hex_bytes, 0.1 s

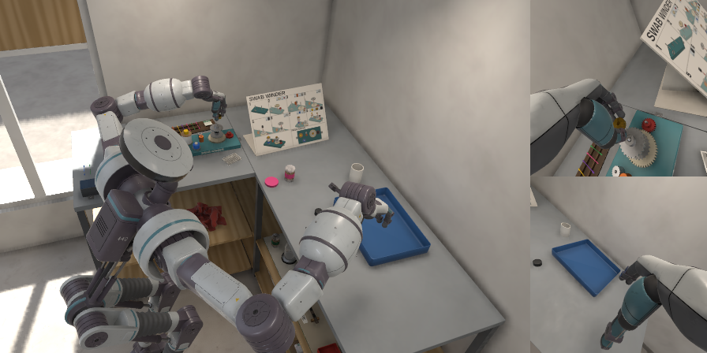R 381 1073 979, 0 100 0, 83 0 56, 119, tips 21 -14 152, 30 130 154, 6 130 155. L -186 1233 1871, 2 100 3, -34 3 -94, 21, tips 22 -37 153, 34 -79 154, 9 -78 154. Base. Camera 1387, 3 66 75, 100 -4 0

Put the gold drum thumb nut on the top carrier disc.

8008008008008008000008008008008008008008008008007F98448187F58097E2F3B800800800800800800800800800800800800
